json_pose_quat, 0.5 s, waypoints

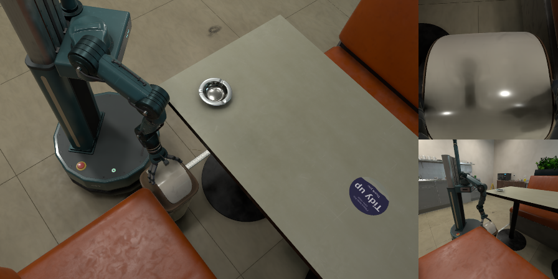R 354 -264 386, 38 -35 -85, -69 -72 -2, 106, tips 0 -75 115, 10 72 117, -10 74 115. Camera 489 -858 1847, 2 47 -88, 99 11 8
{"arm": {"position": [0.354, -0.264, 0.386], "rotation": [0.095, 0.892, -0.363, 0.254], "gripper": 0.106, "thumb": [0.000, -0.075, 0.115], "index": [0.010, 0.072, 0.117], "middle": [-0.010, 0.074, 0.115]}}

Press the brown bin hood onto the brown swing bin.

{"arm": {"position": [0.352, -0.266, 0.378], "rotation": [0.100, 0.891, -0.362, 0.254], "thumb": [0.000, -0.043, 0.126], "index": [0.010, 0.046, 0.125], "middle": [-0.010, 0.045, 0.125]}}
